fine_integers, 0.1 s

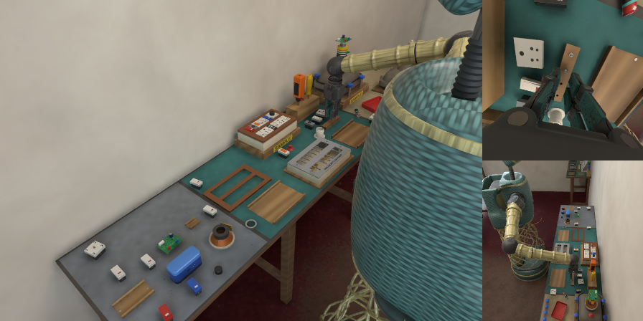R 538 -793 63, 0 1 -100, -98 18 1, 18. Camera 63 655 933, 46 -65 -61, -84 -54 -6
53843,-79334,6265,-20127,24051,177,1755

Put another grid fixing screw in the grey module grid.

53885,-79433,5563,-20132,24058,29,1755
